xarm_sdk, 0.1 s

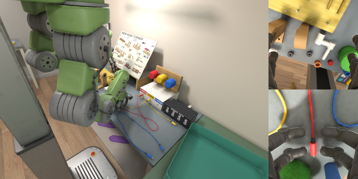R 361 1 10, 0 0 -100, -95 -30 0, 21, tips 19 -18 130, 18 19 130, -18 19 131, -18 -19 131. L 448 303 187, 0 0 -100, 34 -94 0, 126, tips 18 74 147, 18 -74 147, -18 -74 147, -18 74 147. Base. Camera -60 -540 635, 59 58 -56, 74 -67 7
right.set_servo_cartesian([360.7, 0.8, 9.7, 179.9, 0.2, -72.6])
right.set_gripper_position(142)
right.move_thumb(18.5, -18.4, 130.4)
right.move_index(18.4, 18.7, 130.3)
right.move_middle(-18.4, 18.9, 130.7)
right.move_ring(-18.4, -18.9, 130.6)
left.set_servo_cartesian([447.5, 303.3, 187.2, 179.9, 0.1, 19.9])
left.set_gripper_position(850)
left.move_thumb(18.4, 74.0, 146.6)
left.move_index(18.4, -74.1, 146.5)
left.move_middle(-18.4, -74.1, 146.5)
left.move_ring(-18.4, 74.1, 146.5)
base.move(0.0, 0.0, 0.0)

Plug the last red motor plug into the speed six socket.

right.set_servo_cartesian([360.7, 1.2, -1.8, 180.3, 0.0, -73.1])
right.set_gripper_position(145)
right.move_thumb(18.4, -18.2, 131.0)
right.move_index(18.4, 18.8, 130.4)
right.move_middle(-18.4, 18.8, 130.8)
right.move_ring(-18.4, -19.3, 130.8)
left.set_servo_cartesian([447.6, 303.6, 187.1, 179.9, 0.1, 19.9])
base.move(-0.1, 0.0, 0.0)
